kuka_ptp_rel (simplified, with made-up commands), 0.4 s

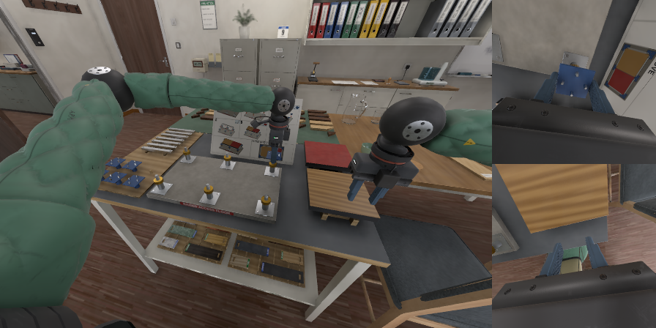R joints 100 61 -86 139 -77 95 -99, 499 -221 123, 0 0 -100, -3 -100 0, 42. L joints 105 32 -100 109 101 -84 -16, 707 21 88, 0 1 -100, 100 -2 0, 55. Torso joints 520. Base. Camera 147 16 453, 78 17 -60, 21 -98 0

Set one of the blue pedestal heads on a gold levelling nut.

L: PTP_REL {A1 -0.38, A2 -0.03, A3 -0.14, A4 0.08, A5 -0.42, A6 0.24, A7 0.12}
L: GRIP(45.4)
